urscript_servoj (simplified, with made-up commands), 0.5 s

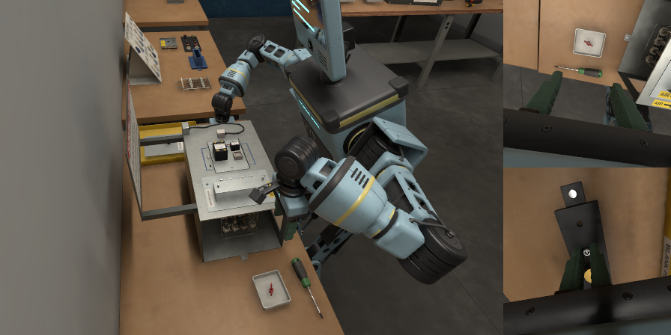R joints 112 78 -122 118 72 -60 -45, 356 -406 767, -1 0 -100, 100 -1 -1, 10. L joints 137 76 -87 122 -71 107 -131, 369 364 1094, 0 -1 -100, -1 -100 1, 64. Torso joints 422. Base. Camera 618 822 1715, -24 -71 -66, -96 27 6
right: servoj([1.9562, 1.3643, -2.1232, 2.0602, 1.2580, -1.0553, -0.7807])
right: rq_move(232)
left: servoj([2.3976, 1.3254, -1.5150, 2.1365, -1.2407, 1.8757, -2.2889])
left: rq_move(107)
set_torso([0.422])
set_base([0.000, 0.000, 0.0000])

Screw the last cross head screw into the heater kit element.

right: servoj([2.0164, 1.4212, -2.0648, 2.1228, 1.3118, -1.1645, -0.8116])
right: rq_move(255)
